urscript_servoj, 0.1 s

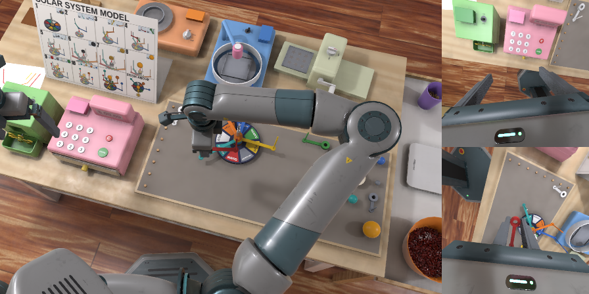R joints 113 46 -102 127 -74 84 -7, 467 -198 222, -1 1 -100, 100 -7 -1, 28. L joints 107 50 -82 119 -70 102 -108, 492 247 304, 0 0 -100, 0 -100 0, 128. Torso joints 635. Base. Camera 83 -232 1177, 37 -1 -93, -4 -100 -1
servoj([1.9657, 0.7987, -1.7788, 2.2188, -1.2996, 1.4625, -0.1265]) # right
rq_move(199) # right
servoj([1.8666, 0.8729, -1.4381, 2.0714, -1.2275, 1.7882, -1.8933]) # left
rq_move(0) # left
set_torso([0.635])
set_base([0.000, 0.000, 0.0000])

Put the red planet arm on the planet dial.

servoj([1.9893, 0.8496, -1.8472, 2.1253, -1.3221, 1.4633, 0.3055]) # right
rq_move(254) # right
set_base([0.000, 0.000, -0.0002])
